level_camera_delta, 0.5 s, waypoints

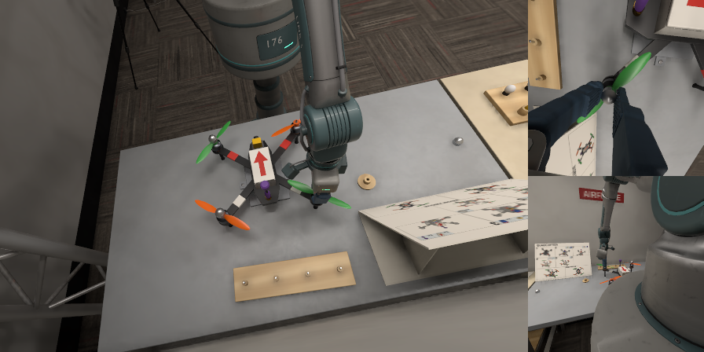R 65 571 249, -1 100 0, 2 0 100, 22. Base. Camera 684, -11 89 45, 99 12 0

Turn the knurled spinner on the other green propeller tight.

R509500493498633498478 B500500500
